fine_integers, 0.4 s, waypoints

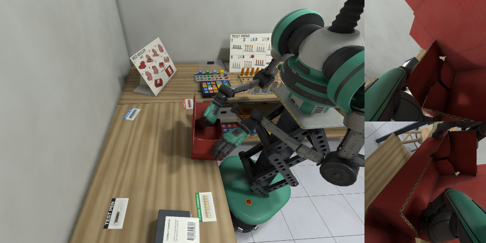R 423 -83 44, 53 -25 -81, 24 96 -14, 0, tips 16 40 124, 21 52 126, 2 48 124, -12 45 121, -27 49 109. L 366 123 67, 33 21 -92, -78 -50 -39, 76, tips 20 -8 125, 22 -98 125, 4 -99 125, -13 -99 122, -27 -97 106. Base. Camera 565 583 713, -3 -72 -69, -100 5 -1
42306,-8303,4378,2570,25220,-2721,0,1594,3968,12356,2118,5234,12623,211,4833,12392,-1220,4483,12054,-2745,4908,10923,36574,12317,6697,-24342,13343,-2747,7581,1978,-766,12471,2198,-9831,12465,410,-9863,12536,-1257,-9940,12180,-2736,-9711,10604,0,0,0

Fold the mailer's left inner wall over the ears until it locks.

42226,-8440,3134,2479,25398,-2875,0,2173,8114,9747,1762,2429,11120,492,4007,11903,-1154,4224,11919,-2798,4877,10907,36909,12019,6875,-23637,13802,-3218,6052,2080,-1175,12475,2294,-9737,12485,404,-9812,12539,-1267,-10000,12181,-2726,-9809,10602,8,-12,-3
